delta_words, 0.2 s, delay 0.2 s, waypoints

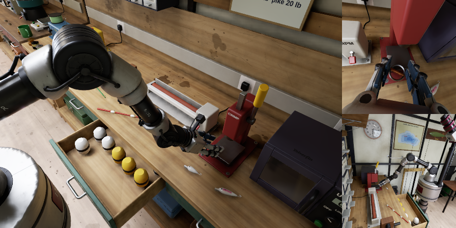R 161 646 516, 71 63 31, 40 0 -92, 47. Camera 1616, 0 68 73, 100 0 0

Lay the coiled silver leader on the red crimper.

R right 61 down 19 away 26 ccw 1 close 5
